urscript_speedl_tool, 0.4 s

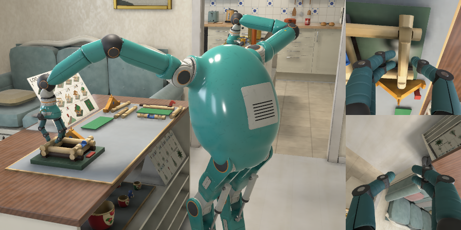R 341 384 2338, -6 95 29, -82 12 -56, 32, tips 0 -25 145, 12 24 147, -12 24 147. L -497 582 1531, 1 100 0, -96 1 28, 29, tips 0 24 145, 12 -23 147, -12 -23 147. Base. Camera 669, 0 30 95, 100 1 0

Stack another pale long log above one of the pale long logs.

speedl(in_tool([0.000, 0.000, 0.000, 0.00, 0.00, 0.00]), a=5) # right
rq_move(190) # right
set_thumb([0.000, 0.000, 0.000]) # right
set_index([0.000, 0.000, 0.000]) # right
set_middle([0.000, 0.000, 0.000]) # right
speedl(in_tool([-0.001, -0.003, -0.112, 0.00, 0.00, 0.00]), a=5) # left
rq_move(197) # left
set_thumb([0.000, 0.000, 0.000]) # left
set_index([0.000, 0.000, 0.000]) # left
set_middle([0.000, 0.000, 0.000]) # left
set_base([0.000, 0.000, 0.000])
